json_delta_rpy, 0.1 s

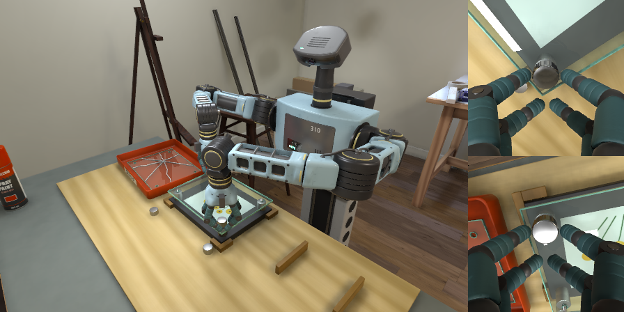R 352 -243 83, 0 0 -100, 18 98 0, 30, tips 18 -24 131, 19 23 132, -19 9 127, -19 -11 127. L 504 13 83, 0 0 -100, -82 58 0, 31, tips 18 23 131, 19 -24 132, -19 -9 127, -19 12 128. Base. Camera 871 495 613, -58 -67 -47, -75 66 -2

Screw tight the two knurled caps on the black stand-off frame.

{"right": {"position": {"x": -1.3, "y": 4.4, "z": 0.1}, "rotation": {"roll": 0.0, "pitch": 0.0, "yaw": 12.3}, "grip": 0.34, "thumb": {"thumb_x": 0.0, "thumb_y": 2.2, "thumb_z": 0.0}, "index": {"index_x": 0.0, "index_y": -1.6, "index_z": -1.0}, "middle": {"middle_x": 0.0, "middle_y": 1.6, "middle_z": 0.3}, "ring": {"ring_x": 0.0, "ring_y": -2.2, "ring_z": 0.3}}, "left": {"position": {"x": -3.3, "y": 0.1, "z": 0.1}, "rotation": {"roll": -0.2, "pitch": -0.1, "yaw": 12.1}, "grip": 0.34, "thumb": {"thumb_x": 0.0, "thumb_y": -2.9, "thumb_z": 0.0}, "index": {"index_x": 0.0, "index_y": 2.5, "index_z": 0.0}, "middle": {"middle_x": 0.0, "middle_y": -1.6, "middle_z": 0.4}, "ring": {"ring_x": 0.0, "ring_y": 1.3, "ring_z": 1.3}}}
